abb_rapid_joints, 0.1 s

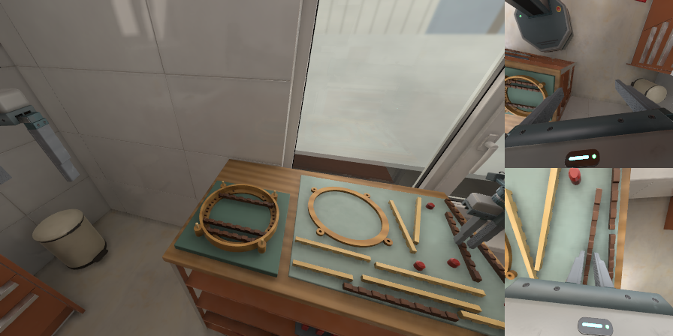R joints 109 92 -114 94 -91 85 33, 423 -693 35, 0 0 -100, -51 -86 0, 21. L joints 128 67 -99 109 113 -110 44, 474 424 320, 0 0 -100, 0 100 0, 128. Torso joints 620. Base. Camera 141 -7 561, 81 -6 -59, -7 -100 0
T_ROB_R: MoveAbsJ [108.7,92.4,-114.0,93.8,-91.2,84.8,32.6], vmax, fine, tool0;
T_ROB_R: g_MoveTo 21.5;
T_ROB_L: MoveAbsJ [128.4,67.1,-99.2,108.6,113.1,-109.9,44.4], vmax, fine, tool0;
T_ROB_L: g_MoveTo 128.0;
Set_torso [619.7];
Set_base [0.0,0.0,0.0];

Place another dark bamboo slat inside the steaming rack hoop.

T_ROB_R: MoveAbsJ [107.6,92.3,-114.7,93.7,-91.2,82.9,32.5], vmax, fine, tool0;
Set_base [-0.2,-0.1,0.0];
